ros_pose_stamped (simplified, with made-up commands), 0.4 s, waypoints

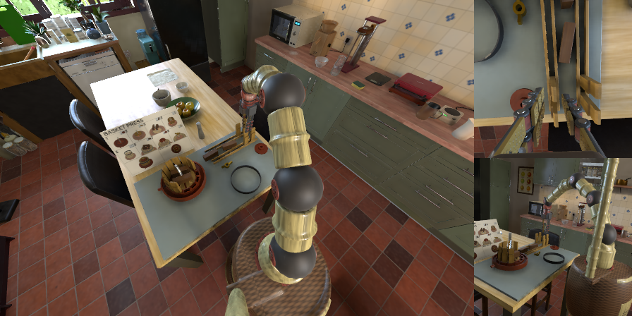R 716 -128 185, 0 1 -100, 97 26 0, 30. Base. Camera 49 165 911, 53 -19 -83, -33 -94 0
pose: {position: {x: 0.7163, y: -0.1283, z: 0.1855}, orientation: {x: -0.609, y: -0.793, z: -0.002, w: 0.003}}
gripper: {position: 0.0298}
base: {forward: 0.0000, left: 0.0000, turn_left: 0.000}

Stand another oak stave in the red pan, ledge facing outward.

pose: {position: {x: 0.7185, y: -0.1293, z: 0.1490}, orientation: {x: -0.601, y: -0.800, z: 0.002, w: 0.003}}
base: {forward: 0.0000, left: 0.0001, turn_left: 0.000}
